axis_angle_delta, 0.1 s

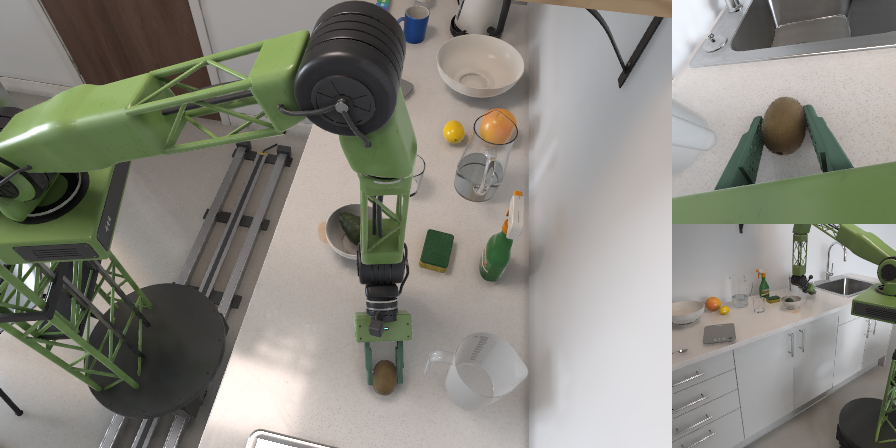R 734 -371 22, -1 -82 -57, -100 1 0, 49. Base. Camera 628 -647 1001, 3 56 -83, 100 -6 -1

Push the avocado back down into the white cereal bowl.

position: 0.0 0.3 3.5; rotation: -0.11 -0.18 0.98 0.3; gripper: 4.6
base: 0.0 0.0 0.0
